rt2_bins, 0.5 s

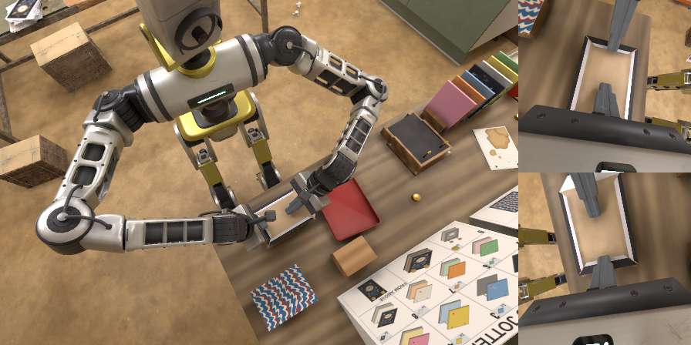R 403 -11 51, -4 40 -92, 100 10 0, 0. L 395 83 48, 7 -64 -76, -99 -10 0, 0. Base. Camera 551 -19 806, -38 8 -92, 40 91 -8

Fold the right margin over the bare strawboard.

0 128 131 131 134 128 128 255 128 128 128 128 128 128 255 128 128 128
